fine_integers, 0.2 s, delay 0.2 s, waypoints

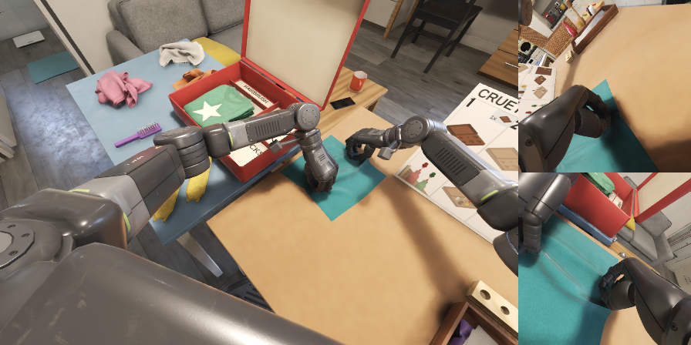R 606 -110 14, -2 1 -100, 55 84 0, 2, tips 16 47 120, 21 57 123, 5 71 124, -13 64 122, -27 66 109. L 457 -6 14, 2 -3 -100, 56 83 -1, 0, tips 16 -45 121, 21 -56 124, 4 -57 124, -13 -56 122, -27 -58 109. Base. Head 20 54. Camera 82 24 608, 51 20 -84, 34 -94 -2
60609,-11018,1421,-8954,-29883,-128,236,1605,4650,11967,2102,5669,12329,450,7103,12443,-1265,6436,12177,-2724,6637,10950,45656,-595,1362,9086,29835,-307,0,1637,-4464,12097,2060,-5566,12382,428,-5712,12362,-1258,-5590,12164,-2744,-5762,10939,0,0,0,3506,9481

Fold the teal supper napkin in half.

60529,-11140,1869,-8950,-29784,-49,2170,1496,2649,12367,2104,6693,12480,450,6703,12443,-1264,6696,12176,-2727,6915,10950,45628,-592,1556,8955,29881,-290,236,1513,-3952,12307,2062,-5568,12485,428,-5694,12461,-1258,-5360,12166,-2745,-5635,10940,-53,-43,-3,3483,9481
